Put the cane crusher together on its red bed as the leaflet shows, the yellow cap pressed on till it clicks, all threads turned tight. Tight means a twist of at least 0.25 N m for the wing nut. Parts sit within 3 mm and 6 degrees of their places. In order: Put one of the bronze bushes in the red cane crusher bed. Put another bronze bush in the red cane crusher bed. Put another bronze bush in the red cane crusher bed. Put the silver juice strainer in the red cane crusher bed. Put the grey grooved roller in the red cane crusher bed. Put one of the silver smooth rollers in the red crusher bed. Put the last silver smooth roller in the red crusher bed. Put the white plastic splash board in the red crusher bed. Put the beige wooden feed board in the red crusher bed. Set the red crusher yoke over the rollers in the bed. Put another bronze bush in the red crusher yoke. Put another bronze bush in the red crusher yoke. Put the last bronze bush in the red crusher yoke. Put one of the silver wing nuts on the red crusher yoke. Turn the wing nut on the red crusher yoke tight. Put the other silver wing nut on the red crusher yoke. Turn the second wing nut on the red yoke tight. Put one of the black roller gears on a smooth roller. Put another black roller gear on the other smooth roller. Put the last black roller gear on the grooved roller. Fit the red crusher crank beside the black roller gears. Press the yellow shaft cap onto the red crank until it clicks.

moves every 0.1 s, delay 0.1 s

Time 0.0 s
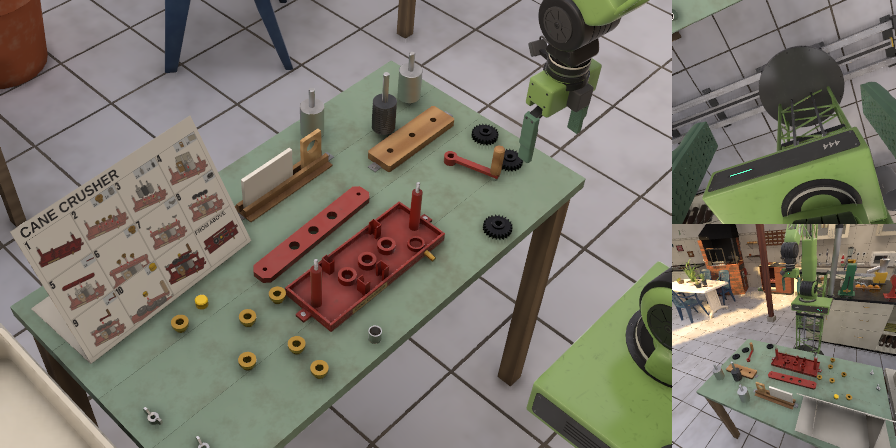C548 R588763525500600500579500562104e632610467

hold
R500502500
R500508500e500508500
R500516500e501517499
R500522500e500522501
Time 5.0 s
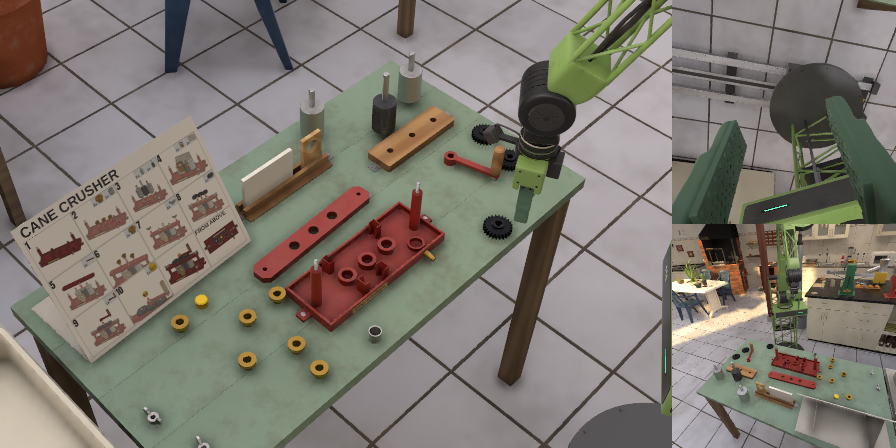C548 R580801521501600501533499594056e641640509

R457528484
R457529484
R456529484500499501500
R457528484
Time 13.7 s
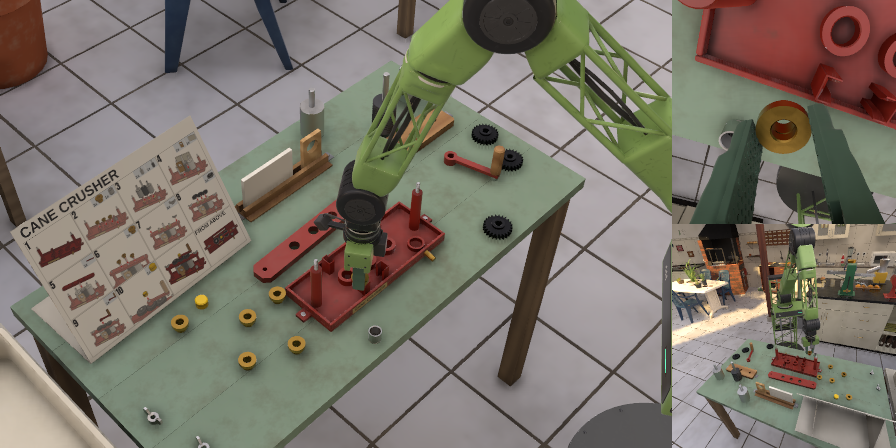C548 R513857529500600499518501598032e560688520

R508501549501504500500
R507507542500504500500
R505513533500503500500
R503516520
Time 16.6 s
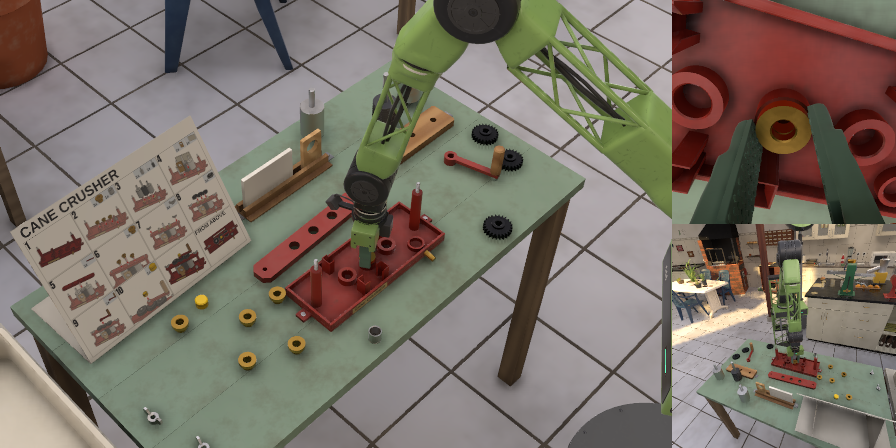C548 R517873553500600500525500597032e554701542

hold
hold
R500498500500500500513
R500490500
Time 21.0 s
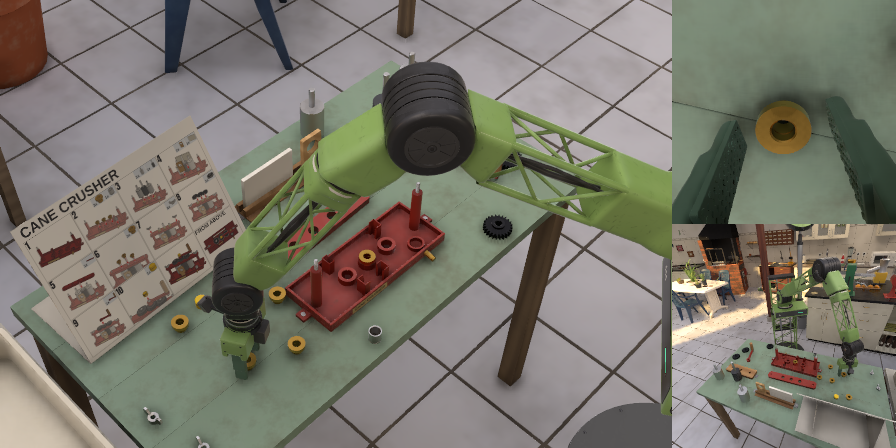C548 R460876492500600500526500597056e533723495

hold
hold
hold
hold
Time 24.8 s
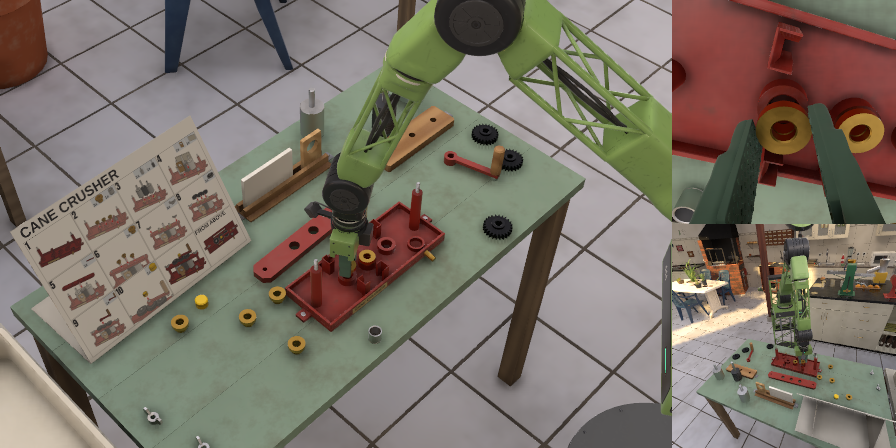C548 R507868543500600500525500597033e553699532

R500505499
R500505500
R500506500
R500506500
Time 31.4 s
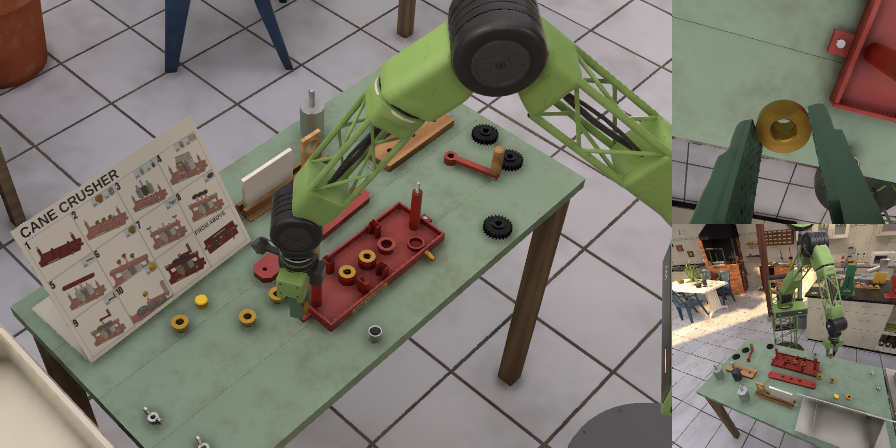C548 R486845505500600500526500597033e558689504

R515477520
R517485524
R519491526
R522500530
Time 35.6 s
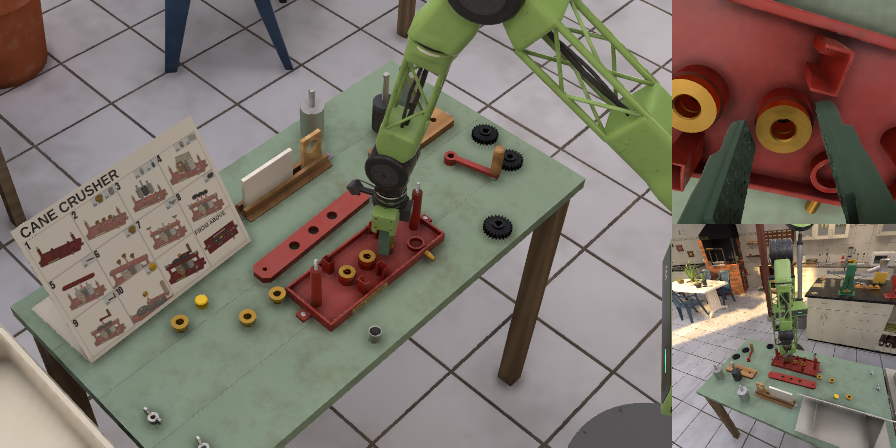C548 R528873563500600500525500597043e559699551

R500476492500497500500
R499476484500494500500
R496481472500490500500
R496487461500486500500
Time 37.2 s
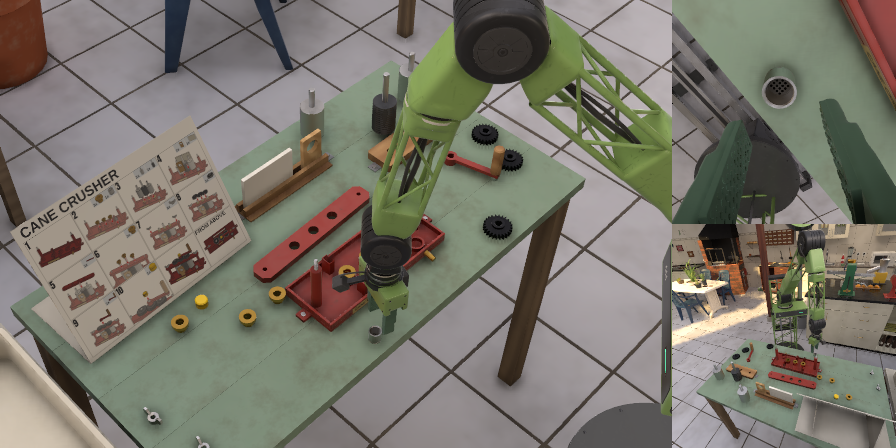C548 R523866509500600500458500591048e556692508

hold
R497505498
R493513496
R493518497
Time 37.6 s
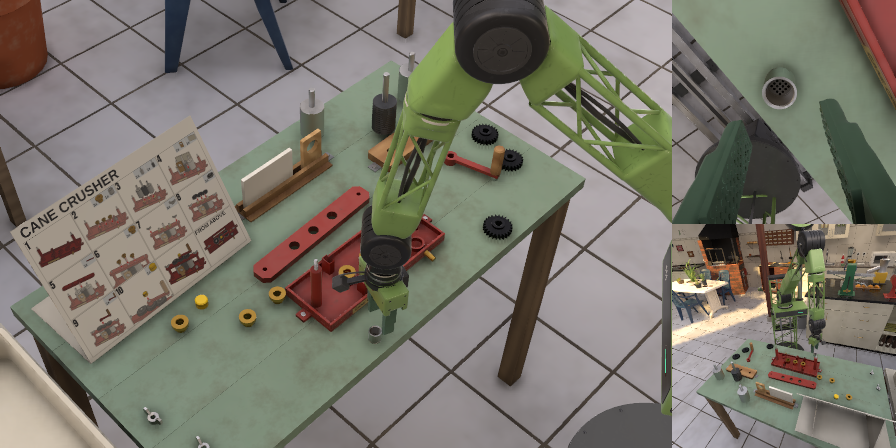C548 R522867509500600500458500591048e554694507

R497519499
R500516500
R500513500
R500507500
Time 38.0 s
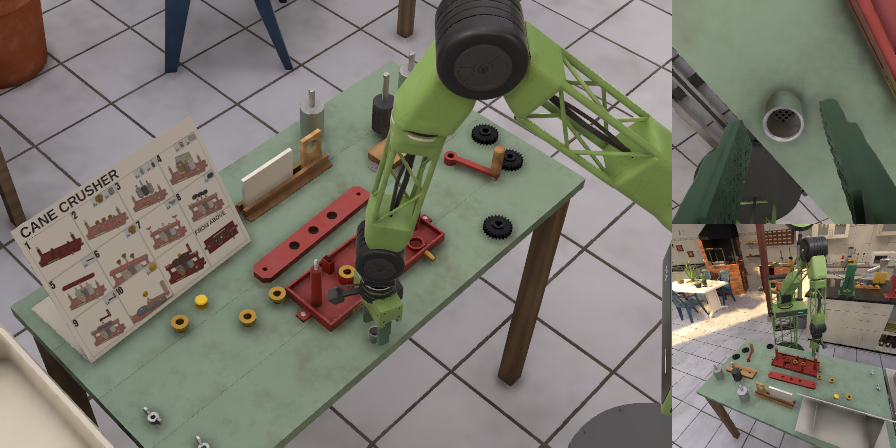C548 R521874508501600500458500591048e549699507

hold
hold
R500500500500500501466
hold
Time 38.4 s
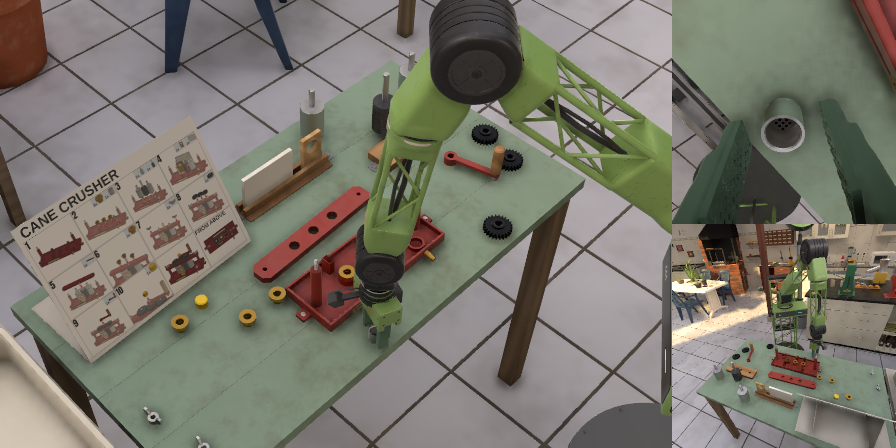C548 R521876508500600500458500591048e548700507

hold
hold
hold
hold
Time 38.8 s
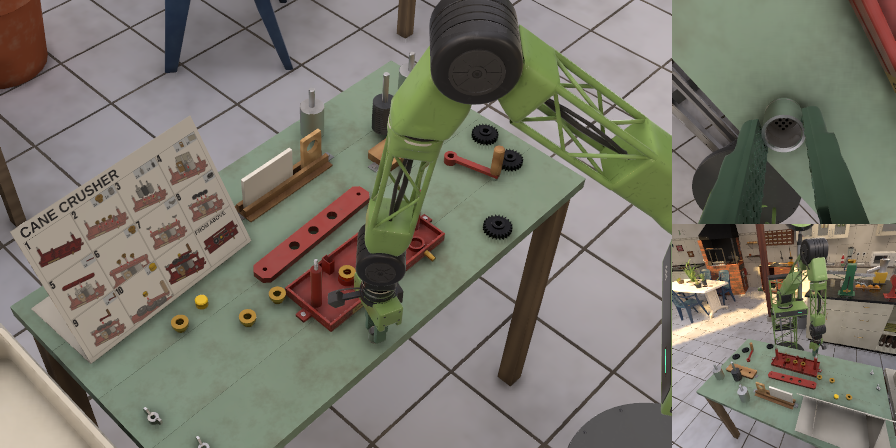C548 R521876508499600500458500591025e548700507

hold
hold
R500492500
R500482500
R501471500
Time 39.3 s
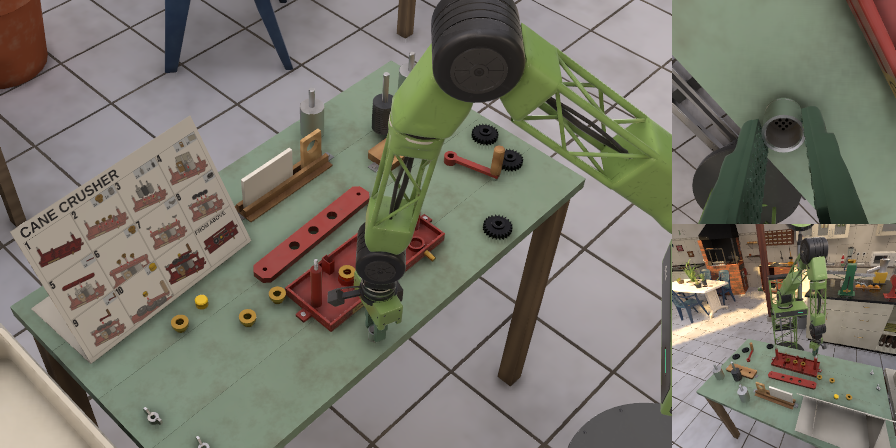C548 R520874508499600500458500591024e549699507

R500466500
R500470500
R500478500
R500489500500500499500
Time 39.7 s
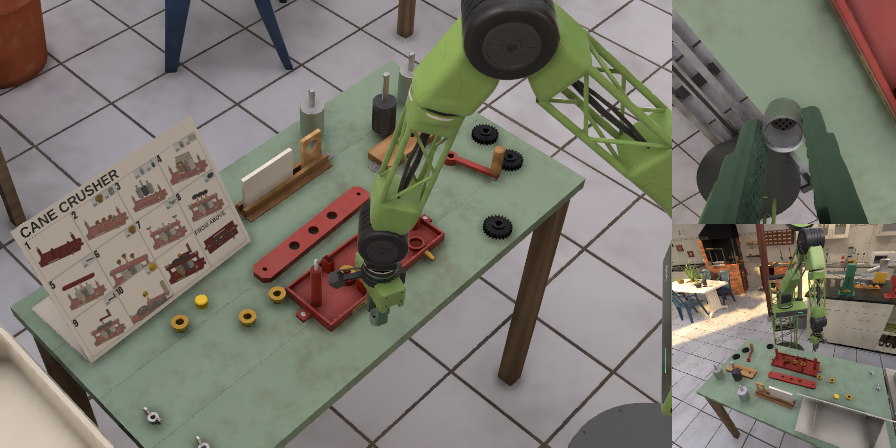C548 R521861508499600500458500591024e558689507

hold
hold
hold
B500500499
B496493494
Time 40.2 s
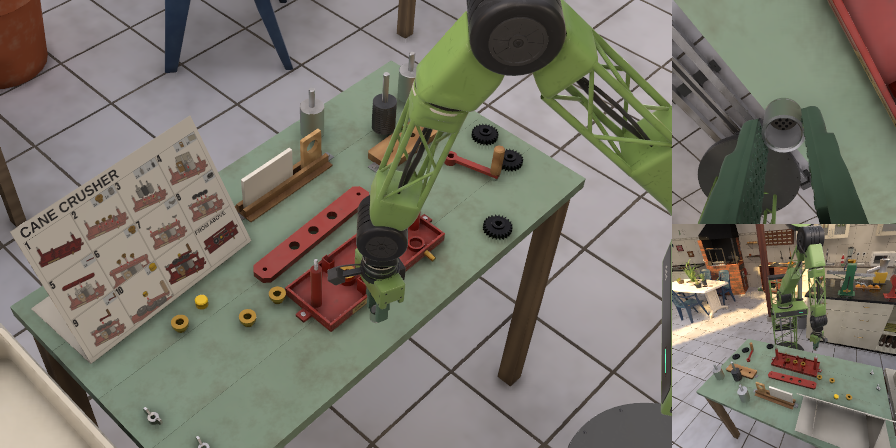C548 R521859508500600500458500591024e560687507

B488480484
B480467474
B475457467
B473452464
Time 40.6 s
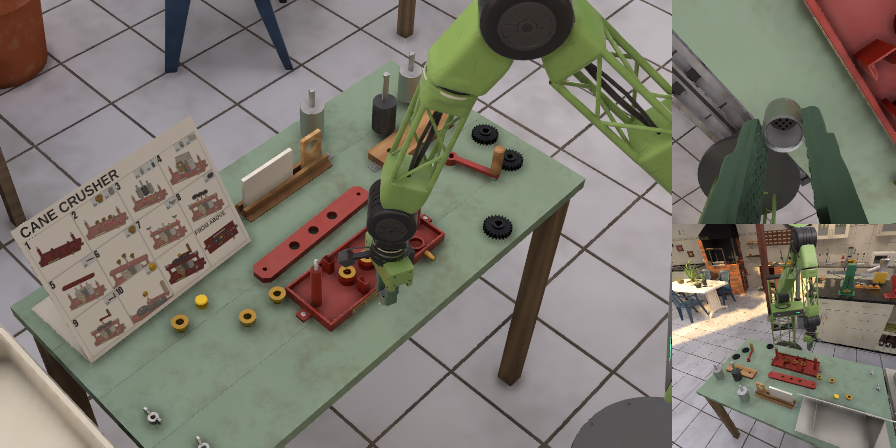C548 R527859522500600500462500592024e567687519

B475452464
B480458468
B486469476
B493483487
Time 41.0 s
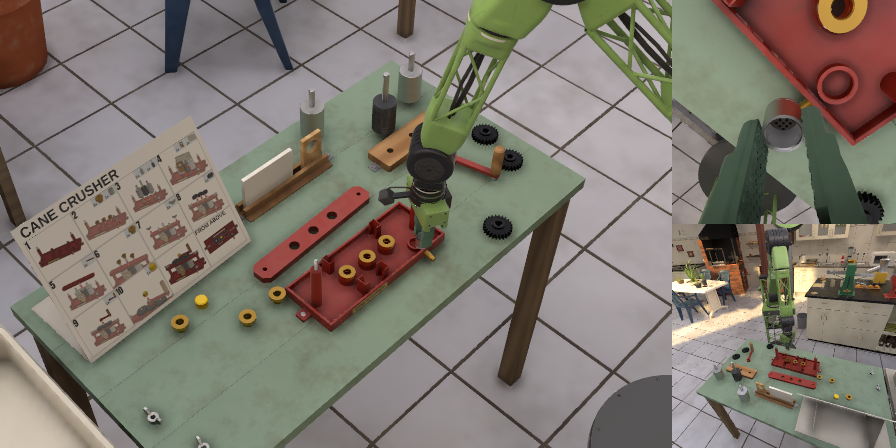C548 R547859558500600499472501596024e585687550

hold
hold
hold
hold
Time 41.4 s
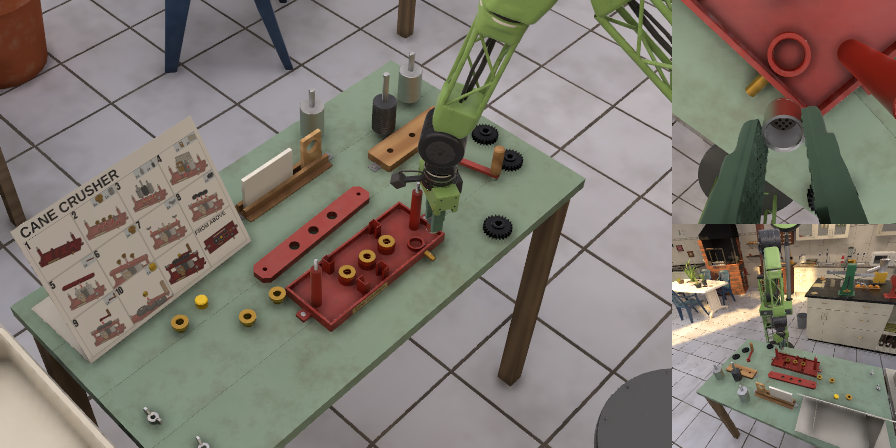C548 R551859564500600500474500597024e589687556

hold
hold
R499492500500496500500
R497486501500491500500
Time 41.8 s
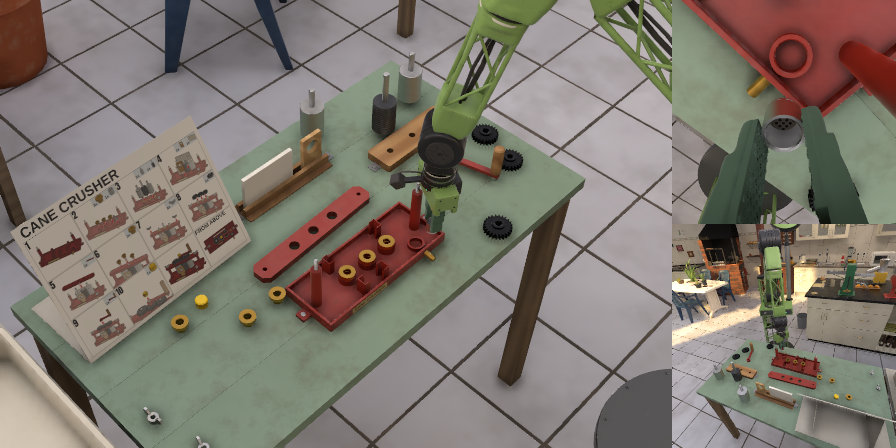C548 R550858564500600500472500596024e590686556

R494488501500482500500
R491496502500474500500
R490504502500468500500
R490510502500466500500
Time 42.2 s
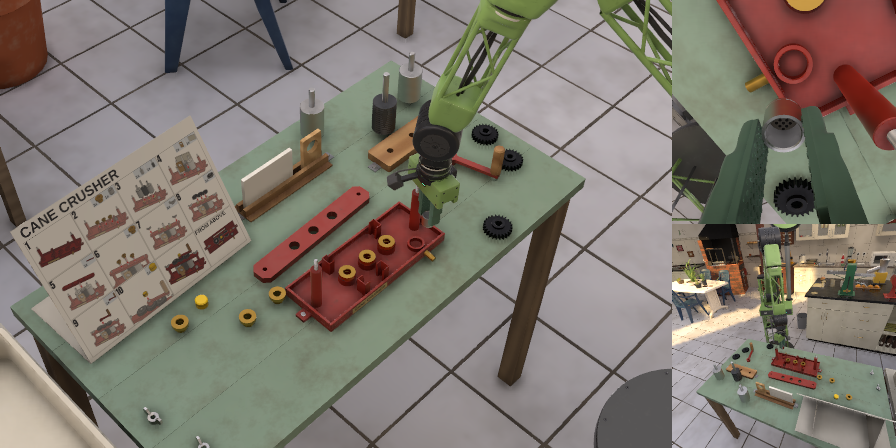C548 R547855565500600500440500580024e590686556

R490518502500469500500
R491524501500475500500
R495526501500484501500
R498524500500492501500
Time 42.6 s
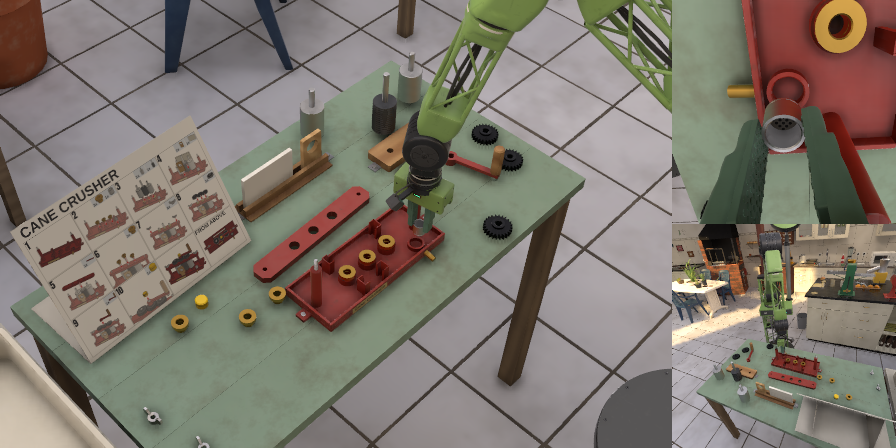C548 R544864566500600500415501553024e585691557

R500515500
hold
R500500500
hold
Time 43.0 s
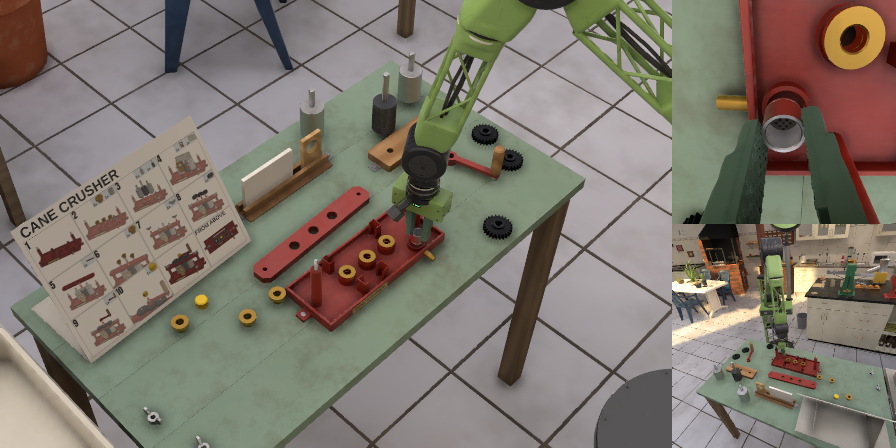C548 R544869566500600500413500550024e581696558

hold
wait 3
R499500499
hold
R500500500
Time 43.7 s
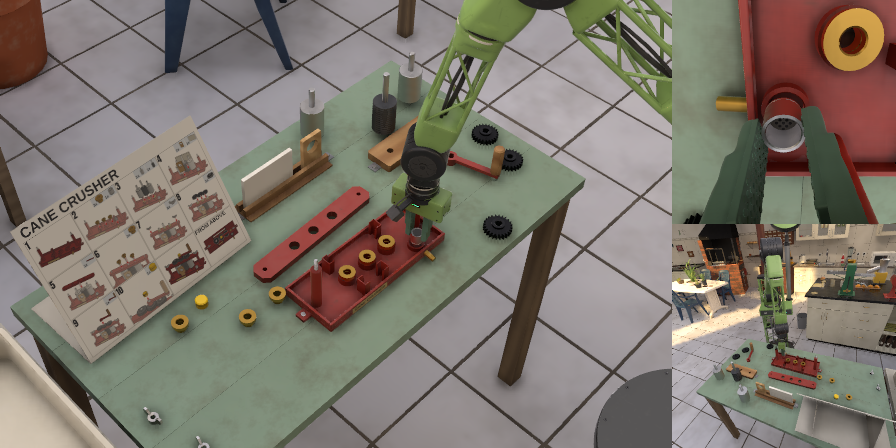C548 R543869565500600500413500550024e581696558

hold
R500501500
R500503500
R500505501
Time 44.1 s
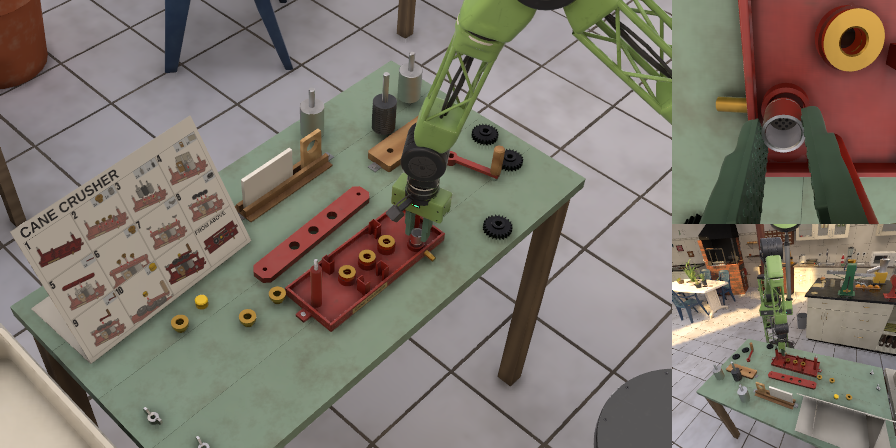C548 R543869565500600500413500550024e581697558

R500505501
R500505500
R500505500
R500506500
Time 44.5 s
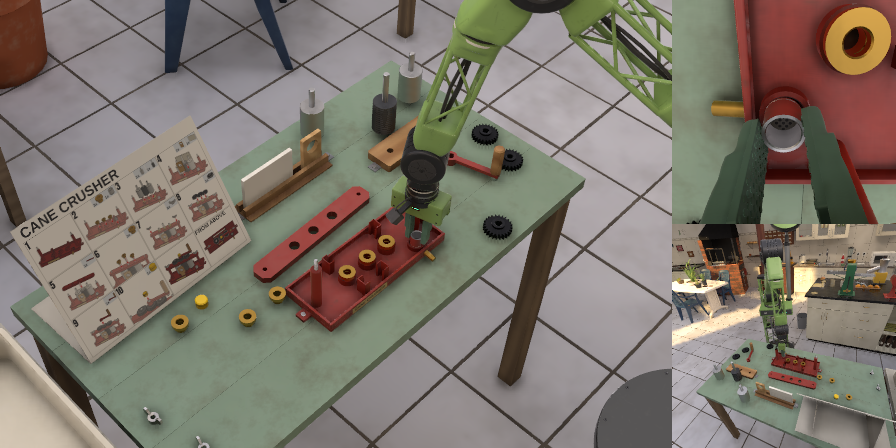C548 R543871566500600500413500550024e579698558

R500508499
R500505499500499499500
R501502500
R501501500500500500500
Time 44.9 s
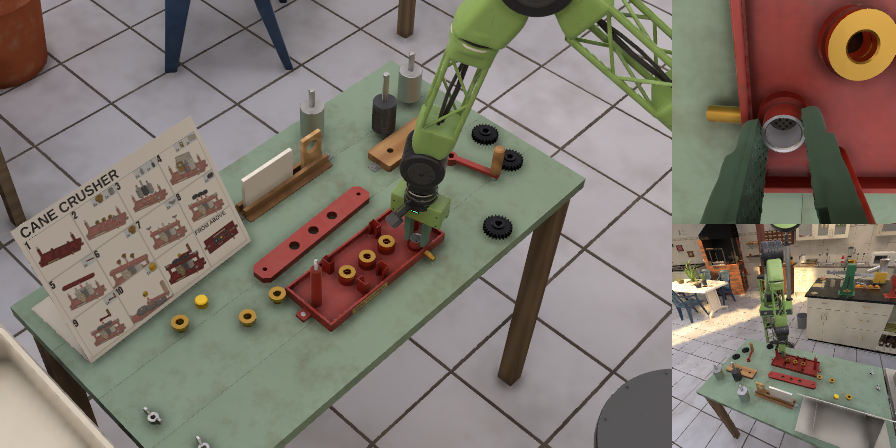C548 R543873566500600500413500549024e578700558

hold
hold
R500501499500500499510
R500501499500500499509
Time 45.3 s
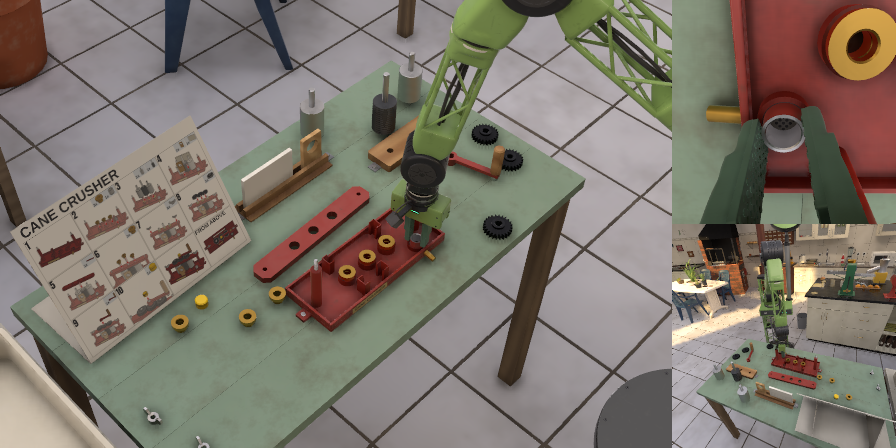C548 R543873566500600500413500549025e578700558

hold
hold
R500496501
R500487500
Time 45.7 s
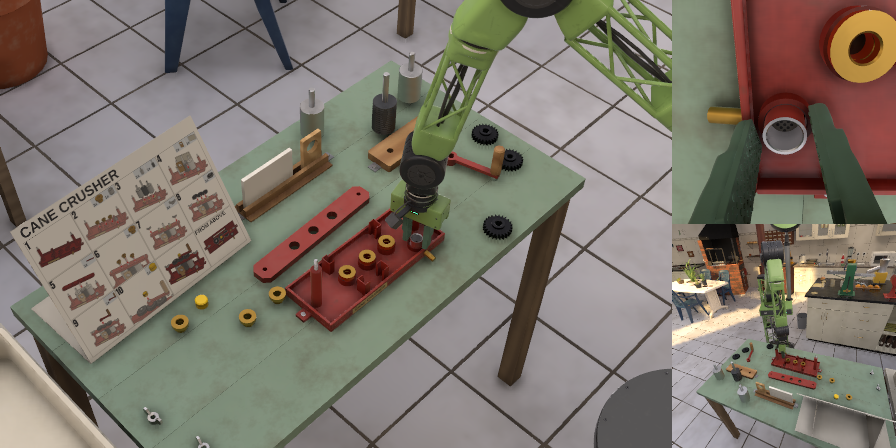C548 R543873566501600500413500549034e578700558

R500475500500500500510
R500461501
R500451504500501500500
R499447507500502500500
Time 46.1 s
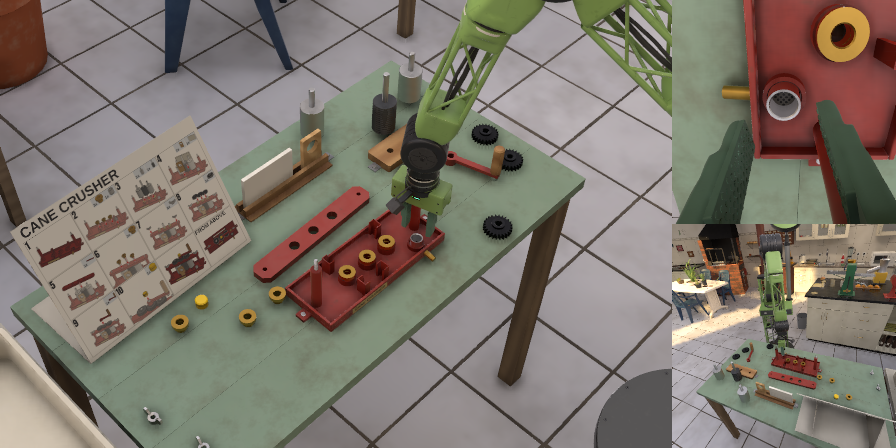C548 R543861566500600500413500550044e584692557

R499451511500503500500
R499460517500504500500
R498470524500506500500
R497482533500508500500
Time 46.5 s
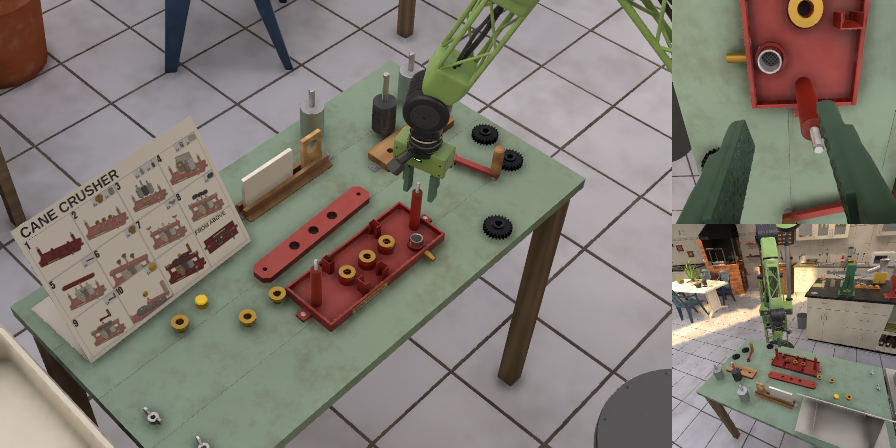C548 R543841572500600500416500554044e598679557

R497490541500510500500
R496493549500512500500
R495493553500513500500
R496493554500513500500
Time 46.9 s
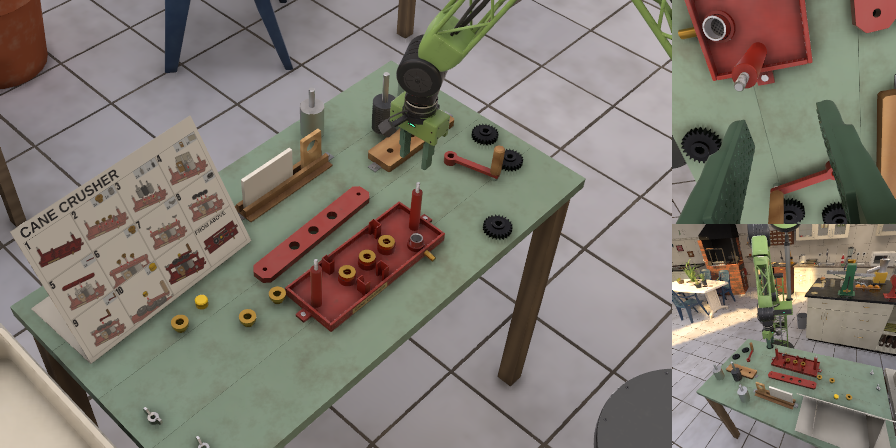C548 R541836591500600500426500567044e603677567

R496493554500514500500
R496493554500514500500
R495493554501513500500
R495493554501513500500
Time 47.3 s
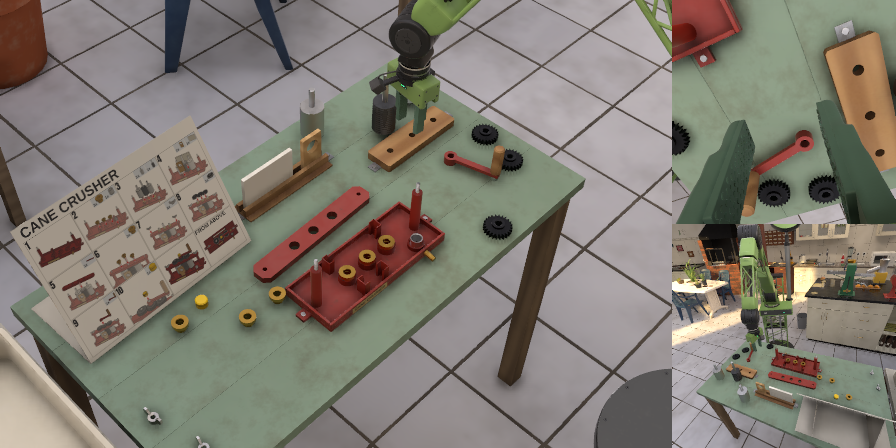C548 R539833614500600499441501581044e605680580

R496493554501513500500
R496493555500513500500
R496494554500513500500
R496497553501513500500
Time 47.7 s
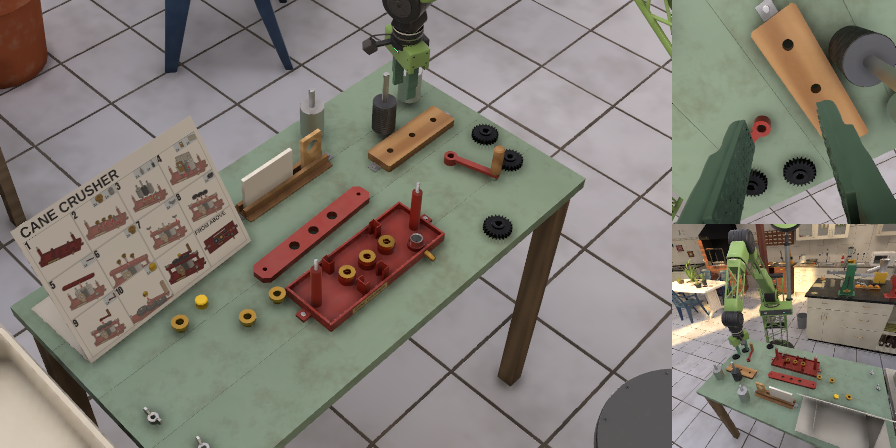C548 R537829638500600499458501591044e606685593

R496499547501512500500
R497503535500509500500
R498506521500505500500
R499503509501502501500
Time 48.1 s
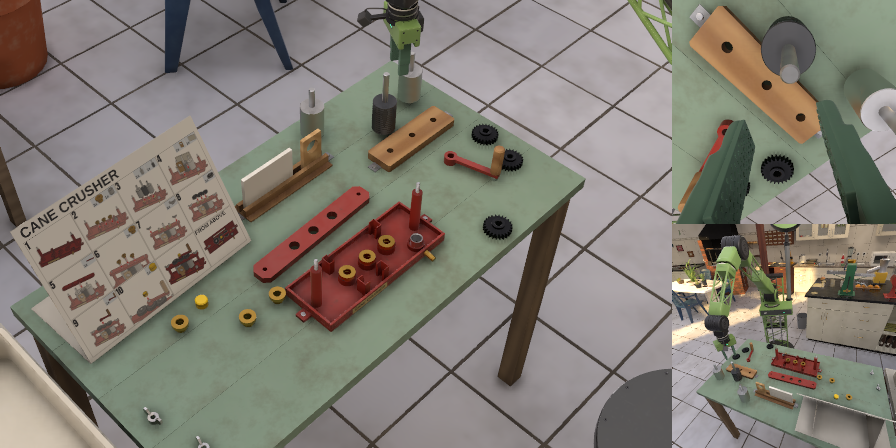C548 R535830656501600499473501596044e606691604

hold
hold
R500501500
hold
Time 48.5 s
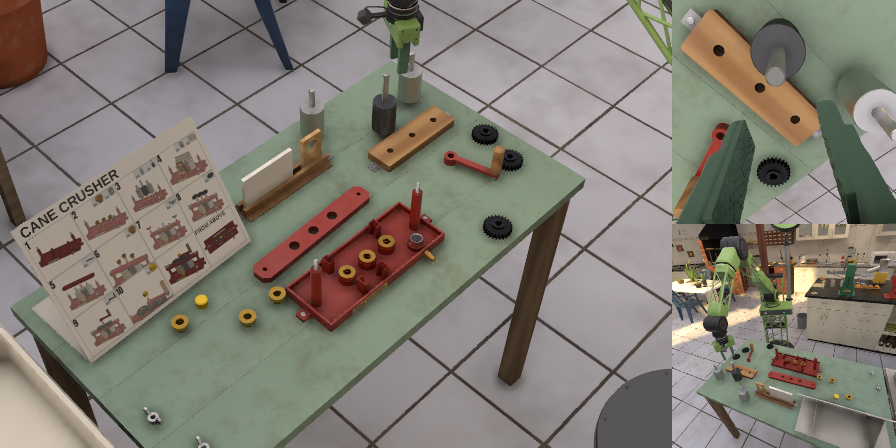C548 R535830657500600500474500597044e606692605

hold
R492503498
R482507496
R482515496
R490520498
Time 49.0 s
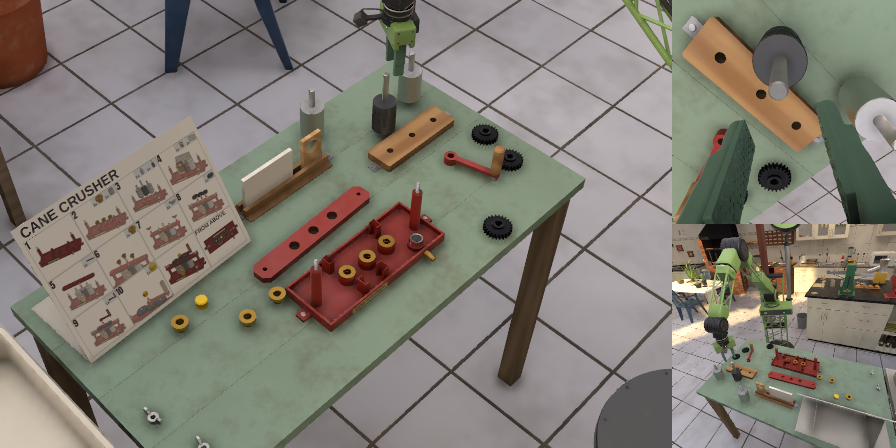C548 R531832657500600500474500597044e604694605

R497525500
R499530500
R500526500
R501519500
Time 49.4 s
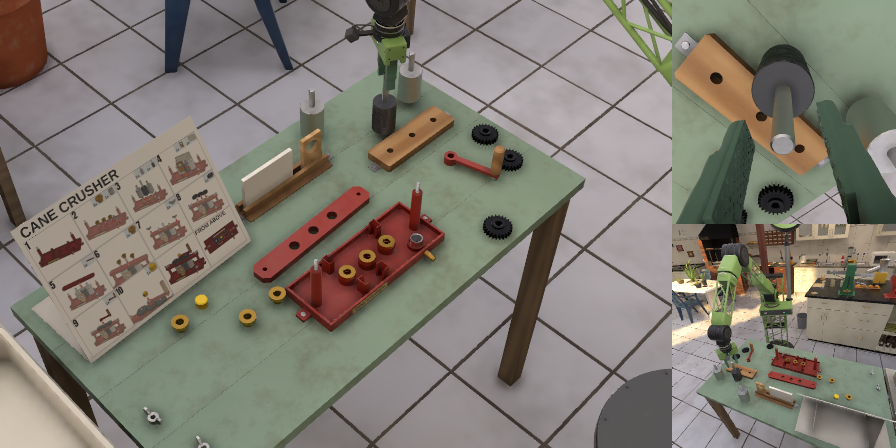C548 R529842656500600500474500597044e598701607

R501510500
hold
hold
R500500500500500500460
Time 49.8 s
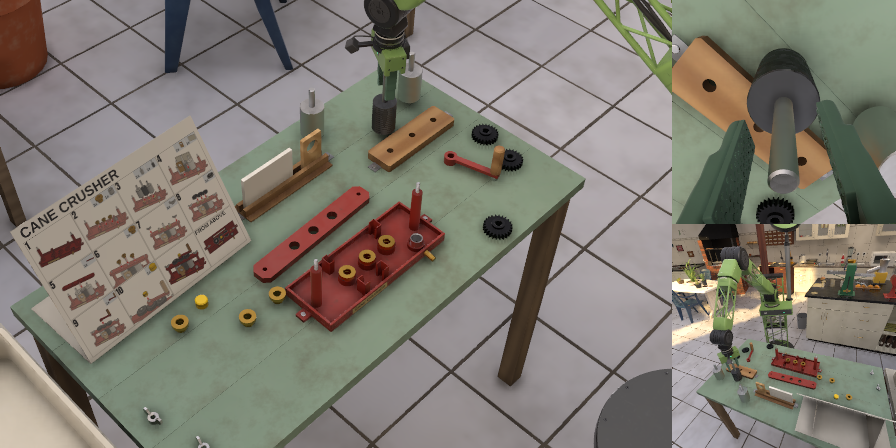C548 R529848656500600500474500597044e597704609

R500500500500500499460
R500500500500500499460
hold
R500500500
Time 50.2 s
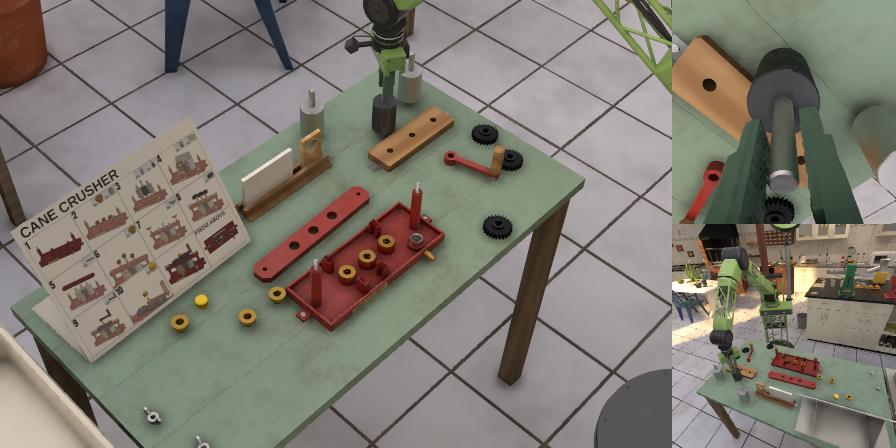C548 R529848656501600500474500596015e596704609

hold
hold
hold
R500491499
R499482496500501500500
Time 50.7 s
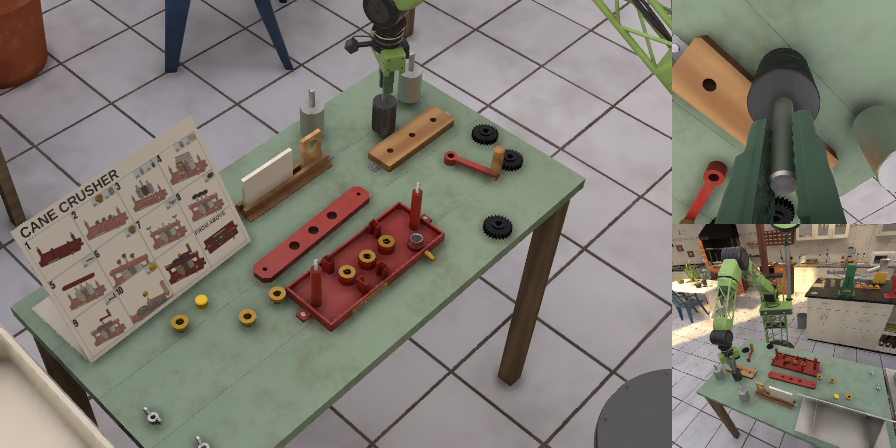C548 R529848656501600500474500597013e596704609

R498475487500502501500
R497471477500502501500
R496474464500503500500
R495480455500504500500
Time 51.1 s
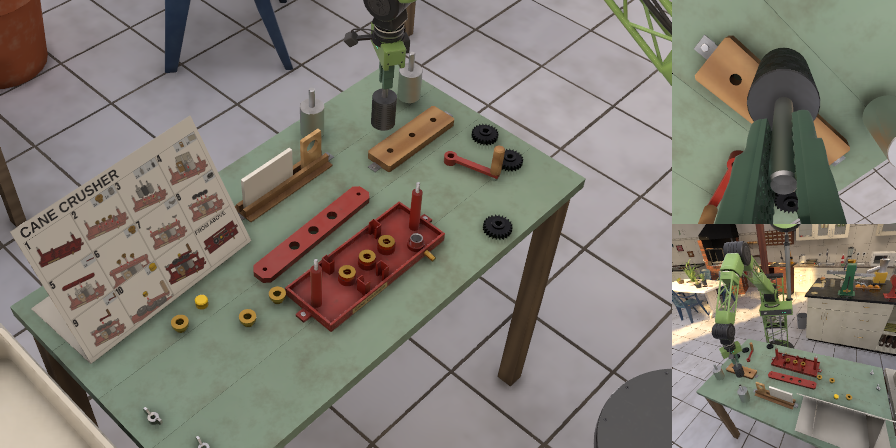C548 R528838649500600500476500597013e599698604

R494486450500505500500
R494488450500505500500
R494490449500505500500
R494492449500505500500
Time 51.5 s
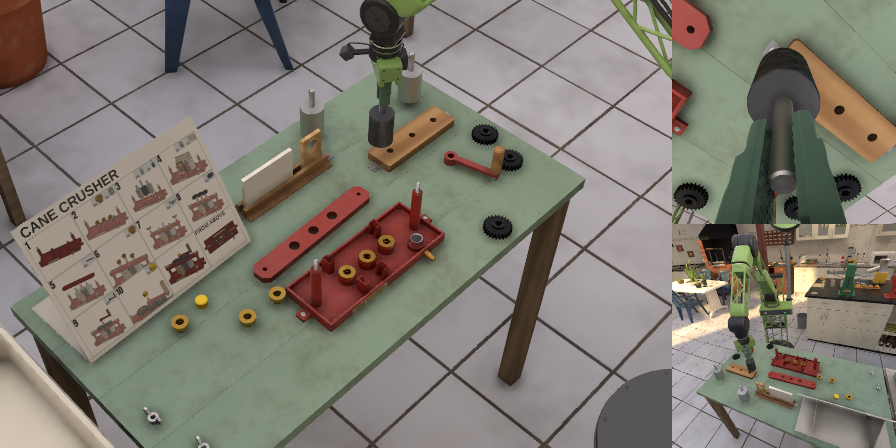C548 R525833624500600500485500599013e598689587

R494493449500505500500
R494493449500505500500
R494492449500505500500
R494491449500504500500
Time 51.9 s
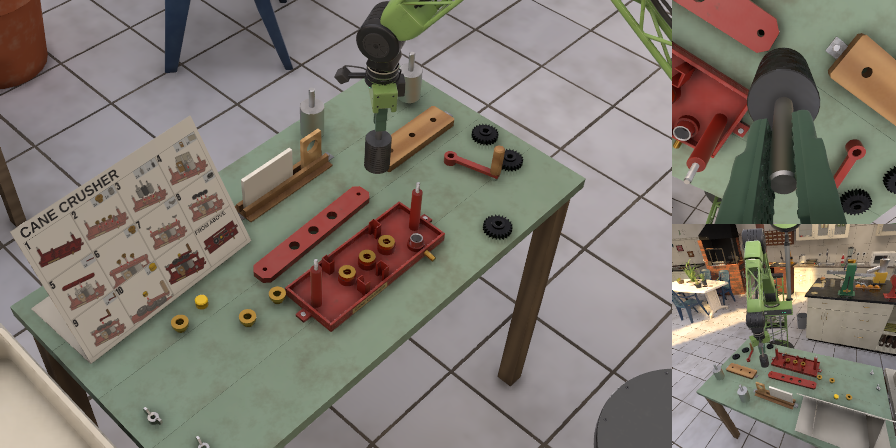C548 R523832605500600500491500600013e597685576

R494492449500504500500
R494493449500505500500
R494494449500505500500
R494494449500505500500
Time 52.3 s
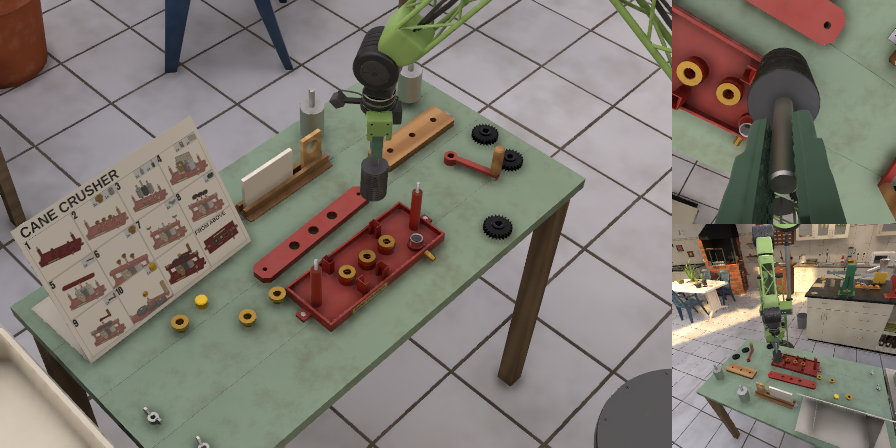C548 R520829579500600501499499600013e596681559

R494497449500505500500
R494501451500504500500
R495507458500504500500
R496512468499503500500
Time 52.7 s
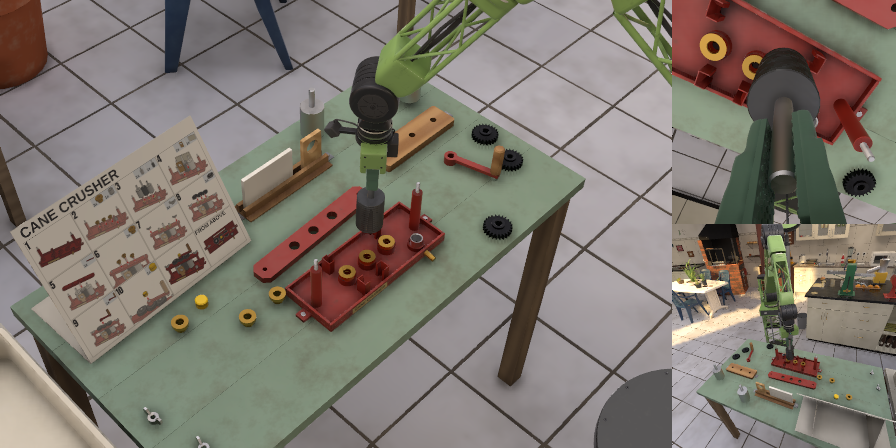C548 R518830560500600501505499600013e595680549

R498514481499502500500
R499514492
R500508498
hold
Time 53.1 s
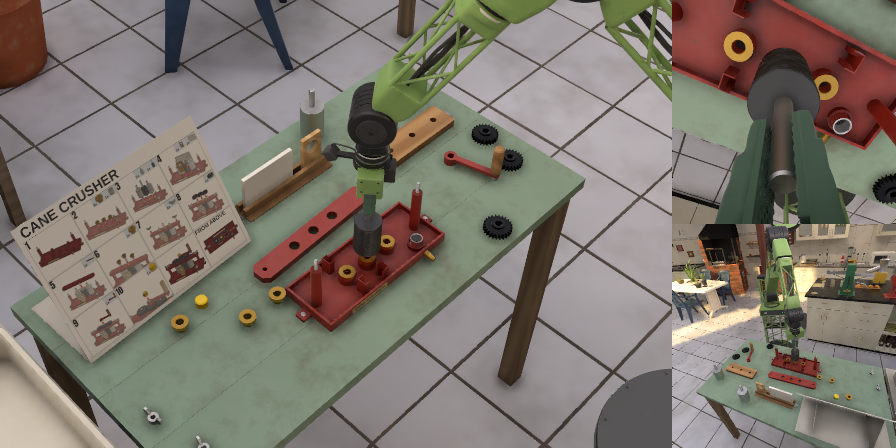C548 R517837553500600500508500600013e590684544

R501497500
hold
hold
R500499500
R501500500
